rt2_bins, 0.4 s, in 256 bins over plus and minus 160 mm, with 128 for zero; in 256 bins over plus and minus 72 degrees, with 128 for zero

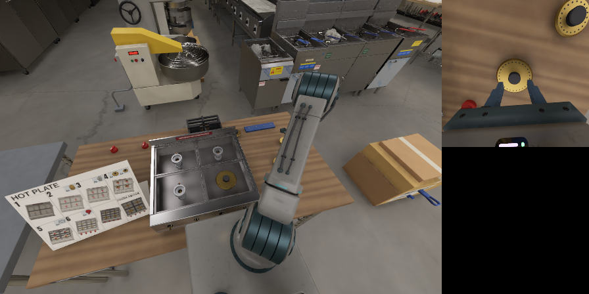R 430 -350 68, 0 1 -100, 25 -97 -1, 50. Base. Head -14 52. Camera -3 131 848, 60 -15 -78, -24 -97 0

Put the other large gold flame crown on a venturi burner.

0 127 130 104 128 128 128 139 128 128 128 128 128
